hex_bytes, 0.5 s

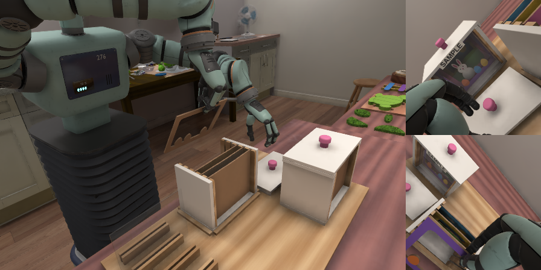R -10 172 497, -33 91 27, 58 42 -70, 0, tips 13 34 104, 14 46 106, 6 37 58. L 140 330 631, 0 100 0, -72 0 69, 38, tips 13 -14 104, 18 -64 105, 4 -65 105. Base. Camera 1207, -3 43 90, 100 7 0

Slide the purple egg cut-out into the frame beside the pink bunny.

844816829807793833FFF800800800800800800800800800800800800800800800875800800800800800800800800800800800800
